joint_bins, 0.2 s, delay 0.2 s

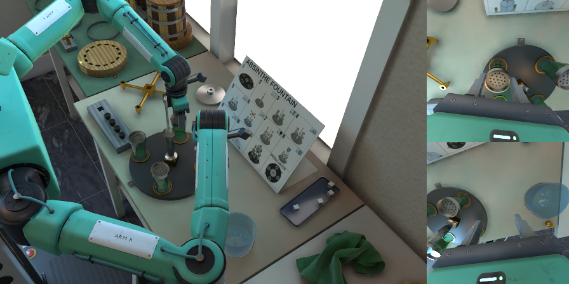R joints 90 48 -85 110 -88 95 -118, 545 -219 171, 0 0 -100, 1 -100 0, 74. L joints 107 24 -115 100 102 -70 63, 571 70 116, 0 0 -100, -13 -99 0, 56. Torso joints 589. Base. Camera 197 -875 1174, 31 57 -76, 89 -46 1

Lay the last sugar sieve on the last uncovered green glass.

128 128 128 128 128 128 128 172 128 128 128 128 128 128 128 171 128 128 128 128
